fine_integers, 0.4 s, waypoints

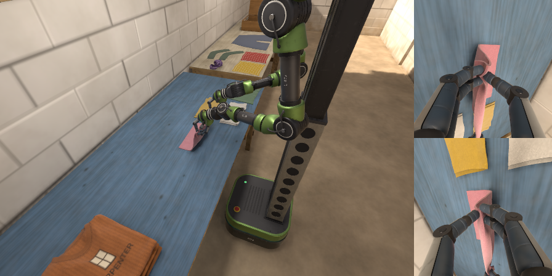R 429 -93 949, 40 0 -91, -91 1 -40, 0, tips 0 -14 145, 12 3 146, -12 2 147. L 430 134 948, 40 0 -92, 92 0 40, 0, tips 0 9 145, 12 -7 147, -12 -6 147. Base. Camera 26 976 1725, 29 -69 -67, -93 -37 -2
42898,-9300,94862,-19847,19988,-4196,0,0,-1432,14465,1152,263,14644,-1151,211,14672,42995,13389,94802,19964,19878,4161,0,0,915,14497,1152,-721,14657,-1152,-635,14653,0,0,0

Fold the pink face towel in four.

39385,-9324,91529,-19533,19682,-4623,0,0,-427,14094,1151,-557,14274,-1151,-630,14273,39474,13413,91452,19642,19563,4621,0,0,-6,14096,1151,117,14334,-1151,152,14336,5,-3,0
